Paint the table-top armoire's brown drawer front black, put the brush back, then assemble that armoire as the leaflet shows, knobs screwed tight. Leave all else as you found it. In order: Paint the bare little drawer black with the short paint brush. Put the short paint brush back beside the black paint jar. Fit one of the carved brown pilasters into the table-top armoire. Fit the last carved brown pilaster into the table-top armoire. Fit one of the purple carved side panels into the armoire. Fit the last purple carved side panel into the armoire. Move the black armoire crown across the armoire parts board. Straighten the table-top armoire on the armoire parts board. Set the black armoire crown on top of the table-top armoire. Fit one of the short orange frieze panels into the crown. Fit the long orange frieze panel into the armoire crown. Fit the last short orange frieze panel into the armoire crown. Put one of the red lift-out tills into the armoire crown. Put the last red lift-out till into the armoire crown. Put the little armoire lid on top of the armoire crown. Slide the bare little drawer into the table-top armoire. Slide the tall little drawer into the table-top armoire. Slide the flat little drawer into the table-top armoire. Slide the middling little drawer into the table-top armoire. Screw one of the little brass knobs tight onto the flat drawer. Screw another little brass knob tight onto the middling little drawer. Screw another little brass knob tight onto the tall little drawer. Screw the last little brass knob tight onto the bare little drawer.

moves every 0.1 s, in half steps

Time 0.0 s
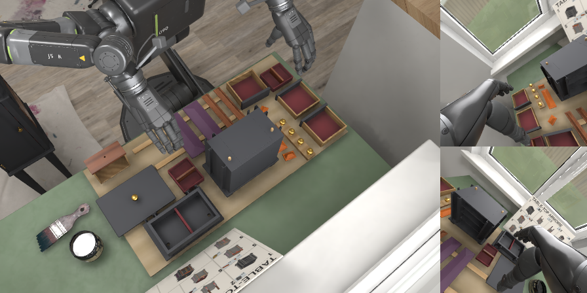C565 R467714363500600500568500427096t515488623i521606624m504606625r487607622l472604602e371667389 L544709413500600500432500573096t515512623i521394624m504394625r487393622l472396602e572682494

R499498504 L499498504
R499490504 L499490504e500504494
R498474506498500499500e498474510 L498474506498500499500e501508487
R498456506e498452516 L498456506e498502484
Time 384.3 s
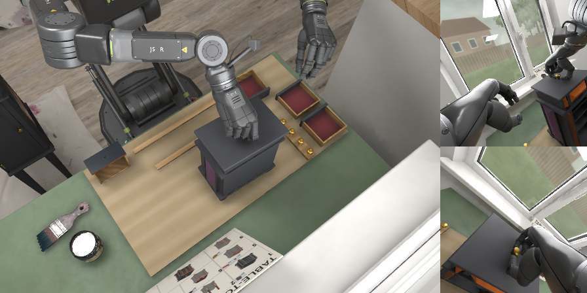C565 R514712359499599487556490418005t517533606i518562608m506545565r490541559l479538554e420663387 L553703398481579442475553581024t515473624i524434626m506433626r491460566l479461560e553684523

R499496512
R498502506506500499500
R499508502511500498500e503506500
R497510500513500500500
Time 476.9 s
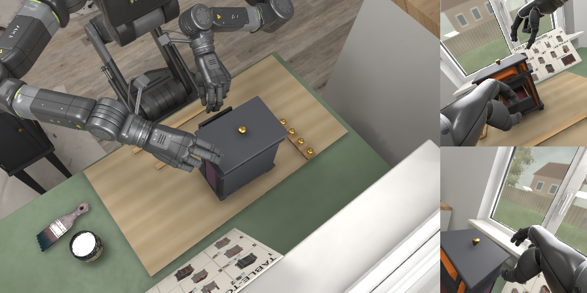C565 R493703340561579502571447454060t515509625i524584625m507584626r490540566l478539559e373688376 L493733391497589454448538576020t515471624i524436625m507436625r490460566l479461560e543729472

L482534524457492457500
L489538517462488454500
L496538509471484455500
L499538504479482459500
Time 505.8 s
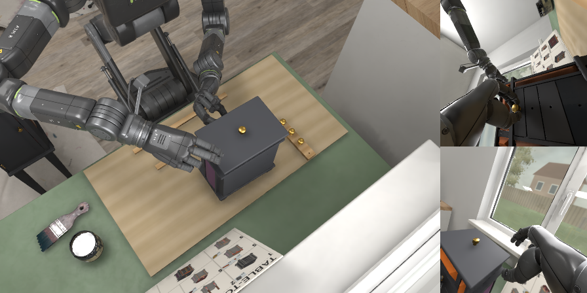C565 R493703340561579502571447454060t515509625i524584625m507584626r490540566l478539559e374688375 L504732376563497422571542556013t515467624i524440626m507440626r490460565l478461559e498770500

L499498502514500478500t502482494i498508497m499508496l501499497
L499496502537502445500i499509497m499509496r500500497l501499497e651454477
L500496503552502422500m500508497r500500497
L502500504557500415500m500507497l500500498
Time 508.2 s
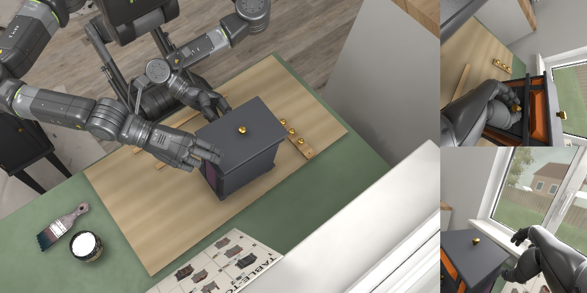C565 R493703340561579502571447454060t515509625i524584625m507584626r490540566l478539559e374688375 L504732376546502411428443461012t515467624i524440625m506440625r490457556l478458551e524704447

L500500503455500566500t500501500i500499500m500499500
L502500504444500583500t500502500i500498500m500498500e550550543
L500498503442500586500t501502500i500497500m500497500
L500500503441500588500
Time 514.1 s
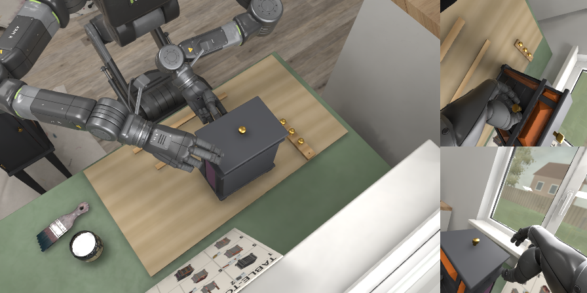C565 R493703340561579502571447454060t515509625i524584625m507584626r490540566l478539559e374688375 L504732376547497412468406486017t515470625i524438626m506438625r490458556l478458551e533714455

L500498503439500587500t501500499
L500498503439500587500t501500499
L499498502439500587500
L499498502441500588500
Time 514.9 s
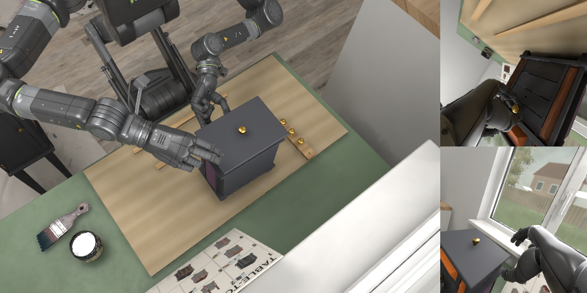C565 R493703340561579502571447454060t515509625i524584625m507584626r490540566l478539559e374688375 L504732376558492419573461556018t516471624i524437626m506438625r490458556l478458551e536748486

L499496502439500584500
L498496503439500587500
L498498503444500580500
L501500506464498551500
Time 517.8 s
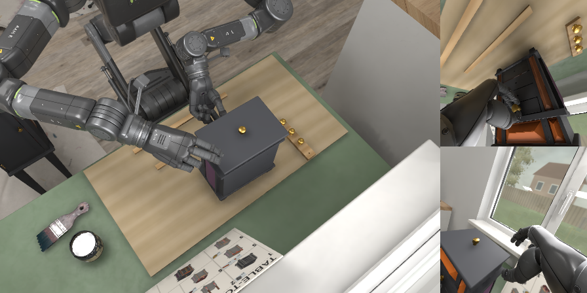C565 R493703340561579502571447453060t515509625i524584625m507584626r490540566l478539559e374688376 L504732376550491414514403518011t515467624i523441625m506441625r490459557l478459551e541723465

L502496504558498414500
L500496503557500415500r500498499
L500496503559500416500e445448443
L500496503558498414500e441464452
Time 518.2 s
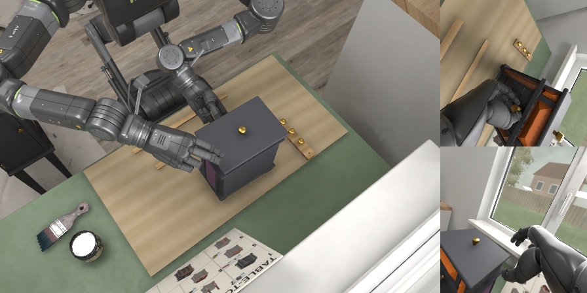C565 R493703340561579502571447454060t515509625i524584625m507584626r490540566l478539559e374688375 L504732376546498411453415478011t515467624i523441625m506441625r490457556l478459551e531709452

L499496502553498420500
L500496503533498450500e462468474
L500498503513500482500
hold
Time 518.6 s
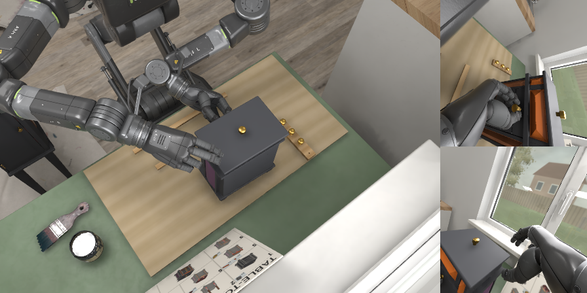C565 R493703340561579502571447453060t515509625i524584625m507584626r490540566l478539559e374688375 L504732376547502412426447459011t515467624i523441625m506441625r490457556l478459551e524703447

hold
hold
Lt500491498i499504499m500504499
L499498502495500506500t500501500i500501500m500501500
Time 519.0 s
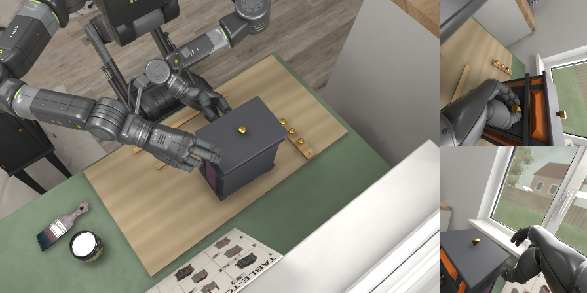C565 R493703340561579502571447454060t515509625i524584625m507584626r490540566l478539559e374688375 L504732376547503412426446459011t515467625i523441626m507441625r490457556l478459551e524703447

L499500502476500535500i500499500m500499500e520542520
L502500501455500566500t500501500i500498500m500498500
L503500502444500583500t500501500i500498500m500498500e552554544
L502498504441500588500t500502500i500497500m500497500
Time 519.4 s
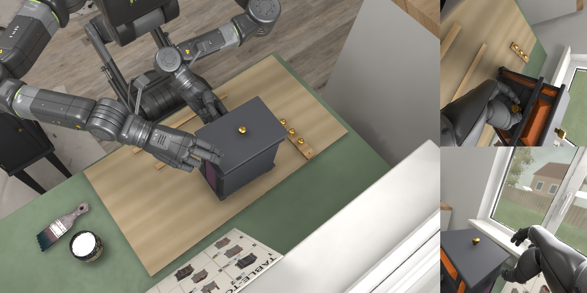C565 R493703340561579502571447453060t515509625i524584625m507584626r490540566l478539559e374688375 L504732376547497412461410482016t515470625i524439626m507439626r490457556l478459551e531712453

L500500503441500588500
L500498503440500585500t501502499
L499498502440500585500
L499498502440500585500t501500500m500499500
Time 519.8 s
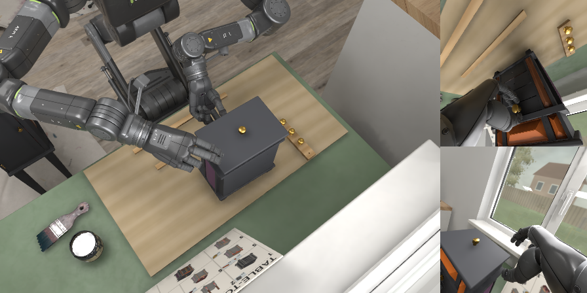C565 R493703340561579502571447454060t515509625i524584625m507584626r490540566l478539559e374688375 L504732376551492415522405522020t515472624i524437626m507437625r490457556l478459551e539726466

L499498502442500586500t500499500r500501502l500501501
L498498503439500587500r500502506l501502505
L498498503439500587500r500502504l500501504
L498498503440502585500r500501507l501502504
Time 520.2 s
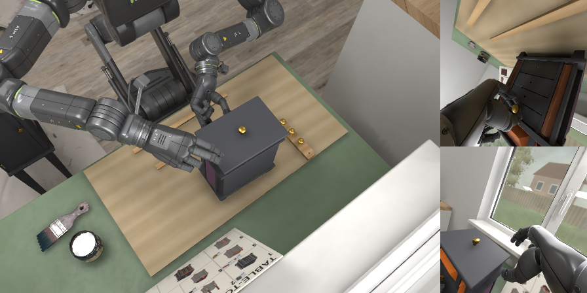C565 R493703340561579502571447454060t515509625i524584625m507584626r490540566l478539559e374688375 L504732376558492419570453554020t515471624i524437626m507436626r490459560l478460555e538744482

L499496502441502584500r500501505l500501504
L499496502440500585500r500501505e378606571
L496496502440500585500r500500502l500499503
L498500503442500579500r500500501l501500502
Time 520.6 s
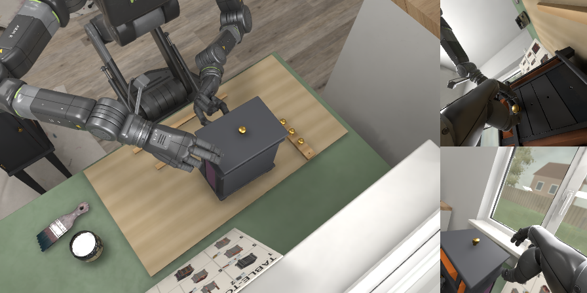C565 R493703340561579502571447453060t515509625i524584625m507584626r490540566l478539559e373688376 L504732375561497421577525559020t515471624i524437626m507436625r490460565l478461559e516765496

L499502504464498548500l501500501
L502500504487498518500
hold
hold
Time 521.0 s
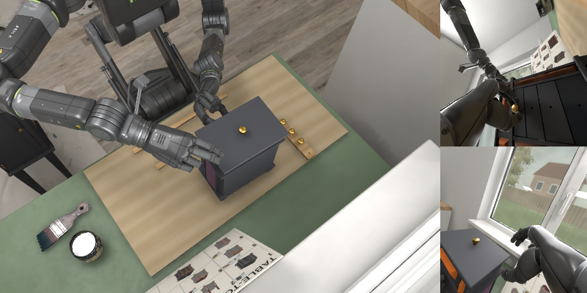C565 R493703340561579502571447453060t515509625i524584625m507584626r490540566l478539559e374688375 L504732376562497422572542556020t515471624i524437626m507436625r490460566l479461559e499770500

hold
Lt500495500i500506500m500505500
hold
Li500507499m500505500
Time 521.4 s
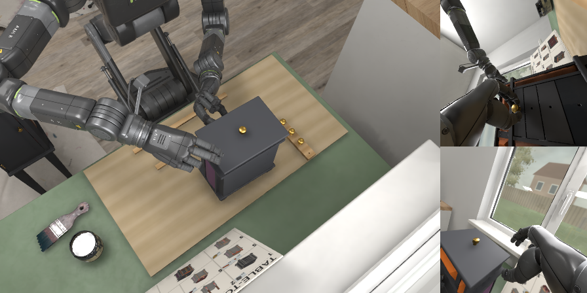C565 R493703340561579502571447454060t515509625i524584625m507584626r490540566l478539559e374688375 L504732376562497422572542556014t515469625i524441626m507440626r490460566l479461559e498770499

Li500503499m500502499
Lt501491497i499505498m499504498r500500499l500499499
Lt501484494i498507497m499507496r500500497l500500497
L500496503511500483500t502482494i498508497m499508496l501500497
L498496503533500450500i498509497r500500497l501500497
L500498503550500425500r500500497l501499498e684424459
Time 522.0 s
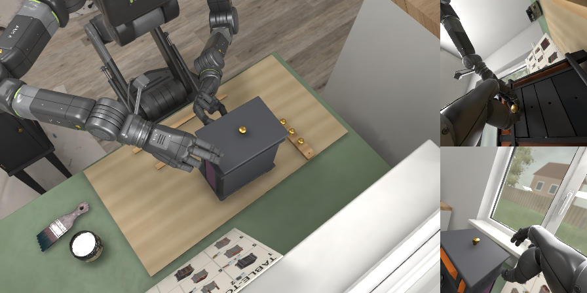C565 R493703340561579502571447453060t515509625i524584625m507584626r490540566l478539559e374688375 L504732376562495422577524559011t516467624i524442625m506441625r490460563l479461556e511767498

L503500502557502415500t500483494l500500498
L505500504559502412500r500500497l500500498e626390430
L502498504561500413500
L500498503559500416500r500499497l500499498
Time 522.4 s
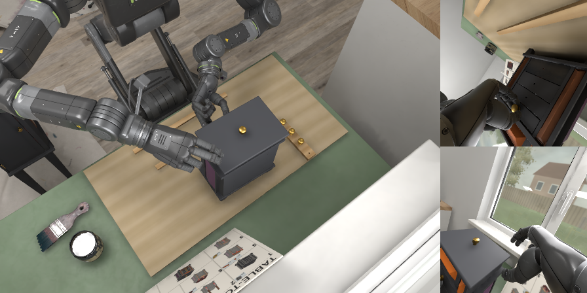C565 R493703340561579502571447453060t515509625i524584625m507584626r490540566l478539559e373688375 L504732376557490418569452554010t516467624i524442626m506441625r490460560l479461554e538746484

L502496504560500415500
L503498502559500416500
L503496502560500415500r499499498l500499499
L502496501559500416500
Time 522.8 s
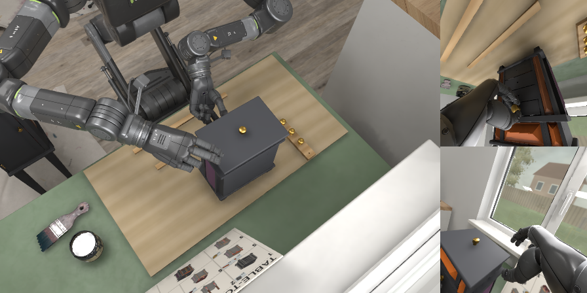C565 R493703340561579502571447454060t515509625i524584625m507584626r490540566l478539559e374688375 L504732376550491414521405523010t515467624i524442626m505441625r490459557l479460552e541726467

L500496503558498414500
L500496503558498414500
L499496502559498416500r500498499l500499499
L499496502559500416500e443454449
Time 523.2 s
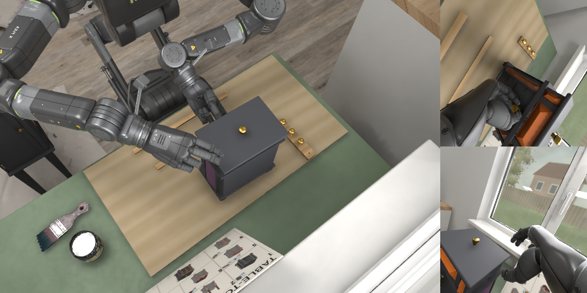C565 R493703340561579502571447453060t515509625i524584625m507584626r490540566l478539559e374688375 L504732376547497412460410482011t515467624i524442626m505441625r490458556l478459551e533711454

L499498502557500415500
L499498502544500435500
L500498503523498467500
hold
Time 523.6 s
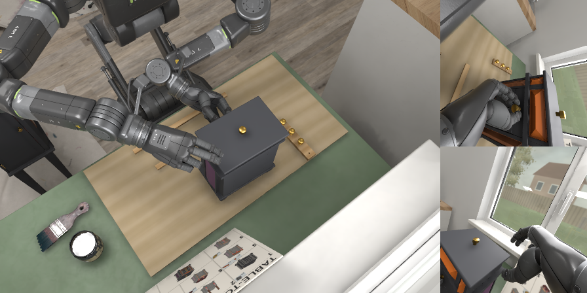C565 R493703340561579502571447453060t515509625i524584625m507584626r490540566l478539559e374688375 L504732376547502412426447460011t515467624i524442626m505441625r490457556l478458551e524704447

L500500503500500500500
hold
Lt500488496i499507498m500505498
Lt500496499i500502499m500502499
L499500502497500508500t500501500i500499500m500499500
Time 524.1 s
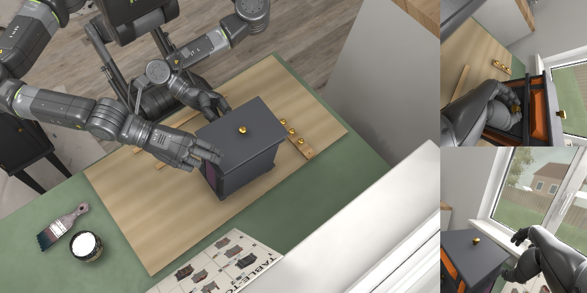C565 R493703340561579502571447454060t515509625i524584625m507584626r490540566l478539559e374688375 L504732376547502412426447459012t516468624i524442626m506441625r490457556l478458551e524704447

L499500502477500537500t500501500i500498500m500498500e521536519
L500500503454500568500t500501500i499498500m500498500
L502500504443500582500t500502500i499498500m500498500
L500498503441500584500e548548549
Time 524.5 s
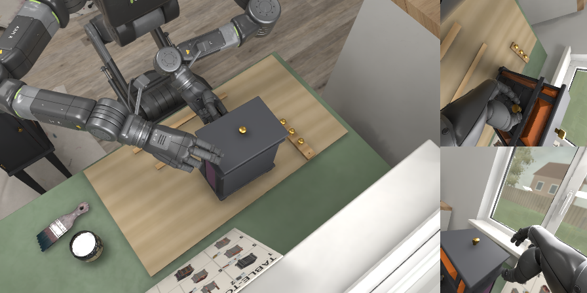C565 R493703340561579502571447454060t515509625i524584625m507584626r490540566l478539559e374688375 L504732376547497412461410482017t515471624i523439626m506438625r490457556l478458551e531713453

L500498503442500586500
L500498503442500586500
L499500502440500585500t500499500i500498500m500499500r500501502l500501501
L499498502440500585500
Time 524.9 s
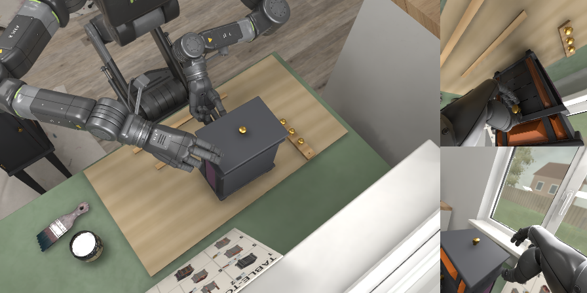C565 R493703340561579502571447454060t515509625i524584625m507584626r490540566l478539559e374688376 L504732376552492415523405522019t515471624i523437626m506437625r490457557l478458551e539726466

L499498502440500585500
L499498502440500585500r500500502l500500501
L498496503439502587500l501500501
L498496503439502587500l501500501
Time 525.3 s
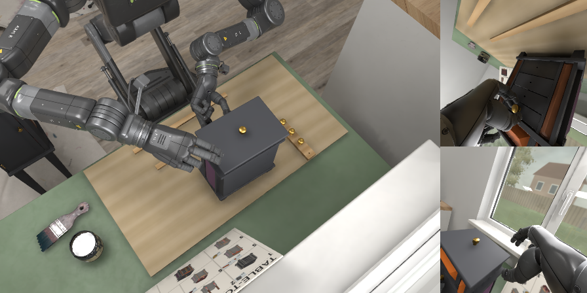C565 R493703340561579502571447454060t515509625i524584625m507584626r490540566l478539559e374688376 L504732376557492418570453554019t515470624i523436626m506437625r490458559l478459552e539744482

L498498503440500585500r500500502l501500501
L496498502439500584500l500500502e377610570
L496496502439500584500m501499500r500500502l501503503
L498498503444500580500r500503504l501502503
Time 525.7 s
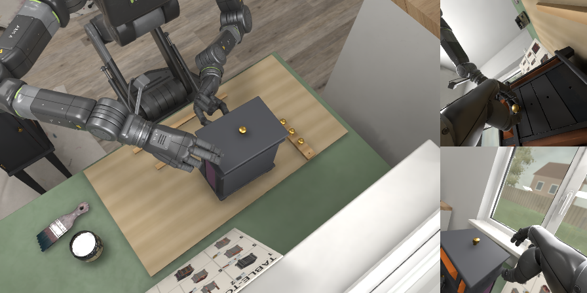C565 R493703340561579502571447453060t515509625i524584625m507584626r490540566l478539559e374688375 L504731376561496421577525559019t515470624i523436626m506436625r490458561l479460555e516765496

L500500503464498551500r500502504l501501504
L502502504
L503498502496500502500r500500502l500500502
Ll500500501
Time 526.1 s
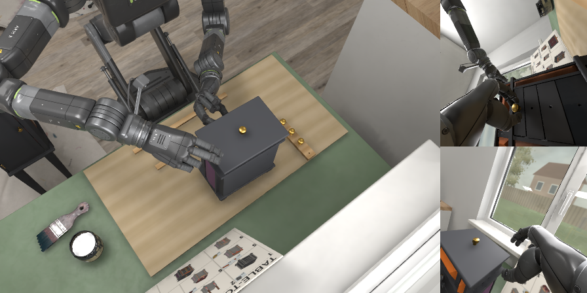C565 R493703340561579502571447453060t515509625i524584625m507584626r490540566l478539559e374688375 L504732376562497422572542555019t515470624i523436626m507436625r490460565l479461558e499770500

Lr500500501l500500501
Lt500496500i501506499m500504500r500500501l500500501
hold
Lt500496500m500504500
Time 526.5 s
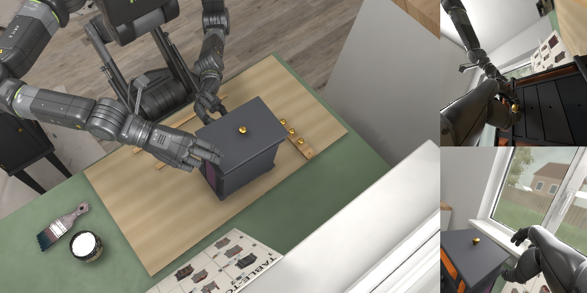C565 R493703340561579502571447454060t515509625i524584625m507584626r490540566l478539559e374688375 L504732376562497422572542555014t515468625i524440625m507439625r490460566l478461559e499770499

Lt500501500i499500500m500505500
Lt500496499i499502500m500501500
Lt501489497i499505499m499503498r500500498l501500498
Lt501486496i499506498m499504497r500500497
Ll501499497
L499498502512500481500i499507497m500505498r500500497
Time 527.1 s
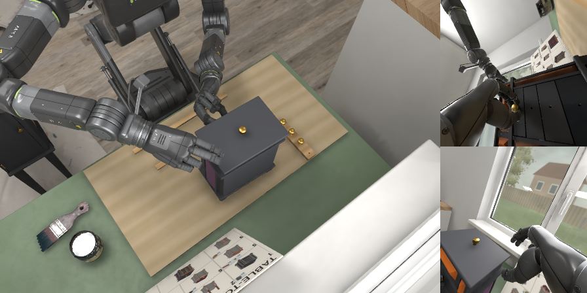C565 R493703340561579502571447454060t515509625i524584625m507584626r490540566l478539559e374688375 L504732376562497422572541556011t515467624i524440625m506440625r490460563l479460557e499770499

L499496502534500448500r500500497l501500498e633462480
L500498503551500423500t501487496l500500498
L502500504557500415500t501486495m500505498r500500497l500500498
L503500502558500414500t501484495i498508498m500506498l500500498
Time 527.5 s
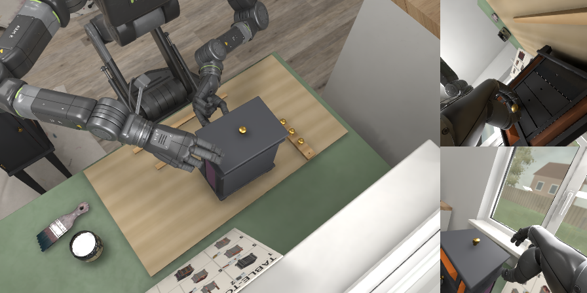C565 R493703340561580502571447454060t515509625i524584625m507584626r490540566l478539559e374688375 L504732376559491420577478560011t515467624i524441625m506441625r490460560l479460554e528757492

L503500502560500415500t501483494r500499497l500499498
L502500504560500415500l500499498
L502498504560500415500i498509497m500507497r500499498l500499498
L503498502560500415500r500499498
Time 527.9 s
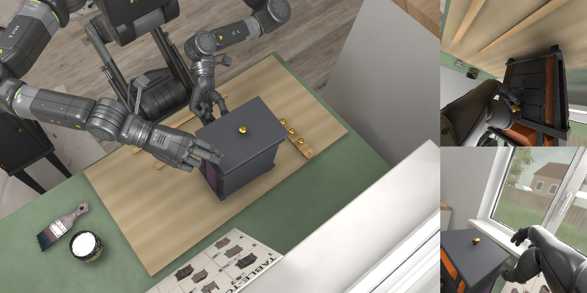C565 R493703340561579502571447453060t515509625i524584625m507584626r490540566l478539559e373688375 L504732376553490416542417537011t515467624i524441625m506441625r490459557l478459552e542735476

L503498502559500416500
L503498502560498415500
L502496504560498415500t502483495r499499499l500499499
L500496503559498416500
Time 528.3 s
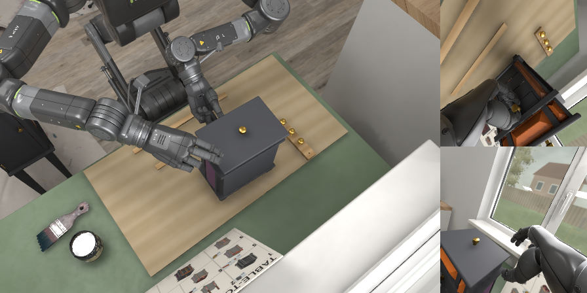C565 R493703340561579502571447453060t515509625i524584625m507584626r490540566l478539559e374688375 L504732376548494412482402497011t514467624i524442625m506441625r490458556l478459551e538718460

L500496503558500414500
L502496501558500414500e443454449
L500496503557498415500
L500496503544498435500
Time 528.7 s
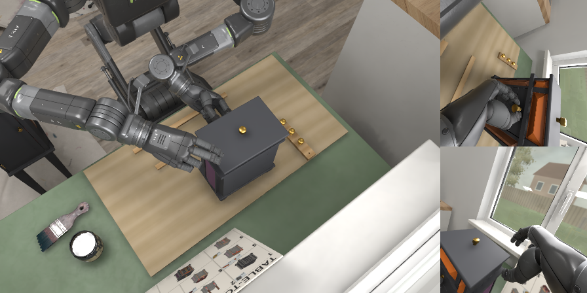C565 R493703340561579502571447454060t515509625i524584625m507584626r490540566l478539559e374688375 L504732376546501411431438463011t515467624i524442625m506441625r490458556l478458551e527707449

L500498503523500467500
L500498503506500492500
Lt502488496i499505498m499504498r500499500
hold
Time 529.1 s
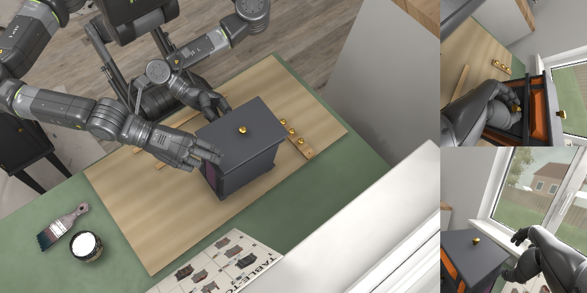C565 R493703340561579502571447454060t515509625i524584625m507584626r490540566l478539559e374688375 L504732376547502412426447459011t515467624i524441625m506441625r490457556l478458551e524704447

hold
Lt502490497m500503499
L499498502495500506500t501496499i499502499m500501499
L499500502476500535500t500501500i500499500m501500500e519538517
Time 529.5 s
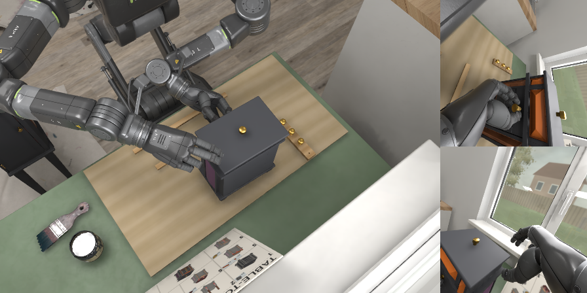C565 R493703340561579502571447454060t515509625i524584625m507584626r490540566l478539559e374688375 L504732376547502412428442461012t515467624i524440625m506440625r490457556l478458551e524704447

L500500503455500566500t500502500m500499500
L504500505444500583500t500502500i500499500m500498500e550552543
L503498502441500588500t500502500i500498500m500497500
L500500503441500588500m500498500
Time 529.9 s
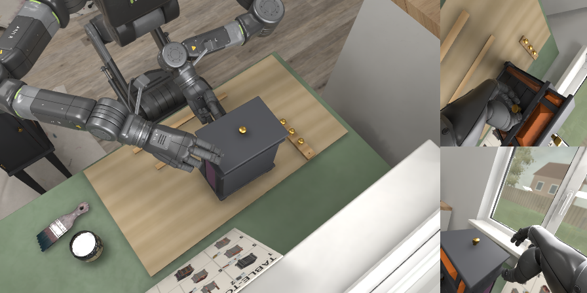C565 R493703340561579502571447454060t515509625i524584625m507584626r490540566l478539559e374688375 L504732376548496412477403492017t514471624i524439625m506438625r490457556l478458551e533715456

L499500502440500585500
L499498502441500584500
L499498502440502585500
L500498503439502587500
